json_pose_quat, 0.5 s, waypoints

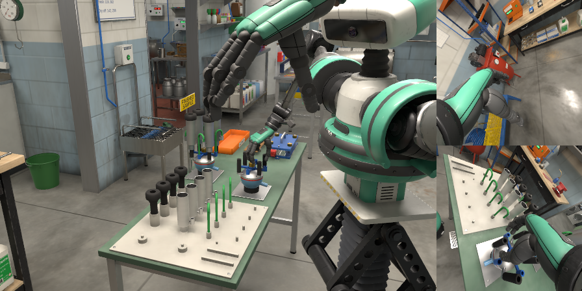R 144 -607 169, 3 1 -100, 95 30 3, 50, tips 15 14 124, 24 79 125, 6 79 125, -10 40 66, -22 39 59. L 382 458 669, 0 1 -100, -100 0 0, 96, tips 15 12 123, 21 -106 124, 4 -106 125, -13 -107 122, -28 -104 102. Base. Camera 486 902 780, -11 -94 -34, -99 11 -1
{"right": {"position": [0.144, -0.607, 0.169], "rotation": [0.011, 0.593, 0.805, 0.014], "gripper": 0.050, "thumb": [0.015, 0.014, 0.124], "index": [0.024, 0.079, 0.125], "middle": [0.006, 0.079, 0.125], "ring": [-0.010, 0.040, 0.066], "little": [-0.022, 0.039, 0.059]}, "left": {"position": [0.382, 0.458, 0.669], "rotation": [0.002, -0.707, 0.708, 0.003], "gripper": 0.096, "thumb": [0.015, 0.012, 0.123], "index": [0.021, -0.106, 0.124], "middle": [0.004, -0.106, 0.125], "ring": [-0.013, -0.107, 0.122], "little": [-0.028, -0.104, 0.102]}, "base": [0.000, 0.000, 0.000]}

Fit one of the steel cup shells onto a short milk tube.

{"right": {"position": [0.214, -0.600, 0.195], "rotation": [-0.001, 0.791, 0.611, 0.000], "little": [-0.021, 0.039, 0.060]}, "left": {"position": [0.382, 0.458, 0.668], "rotation": [0.000, -0.707, 0.707, 0.000]}}
